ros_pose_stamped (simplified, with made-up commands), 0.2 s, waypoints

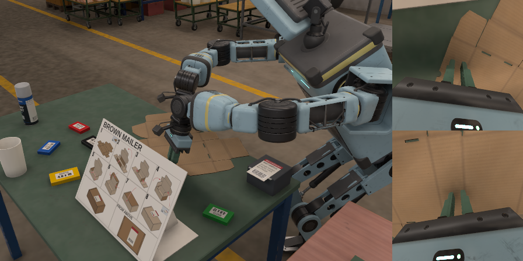R 612 -59 24, 17 4 -98, 21 -98 0, 15. L 658 159 33, 25 6 -97, 26 -97 1, 15. Base. Camera 711 1143 727, -12 -86 -50, -99 14 0
right_pose: {position: {x: 0.6120, y: -0.0590, z: 0.0241}, orientation: {x: -0.990, y: -0.108, z: -0.087, w: 0.009}}
right_gripper: {position: 0.0154}
left_pose: {position: {x: 0.6581, y: 0.1594, z: 0.0331}, orientation: {x: -0.983, y: -0.132, z: -0.129, w: 0.011}}
left_gripper: {position: 0.0150}
base: {forward: 0.0000, left: 0.0000, turn_left: 0.000}

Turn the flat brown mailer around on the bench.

right_pose: {position: {x: 0.6126, y: -0.0592, z: 0.0117}, orientation: {x: -0.990, y: -0.108, z: -0.087, w: 0.008}}
left_pose: {position: {x: 0.6690, y: 0.1584, z: 0.0142}, orientation: {x: -0.985, y: -0.101, z: -0.139, w: 0.014}}
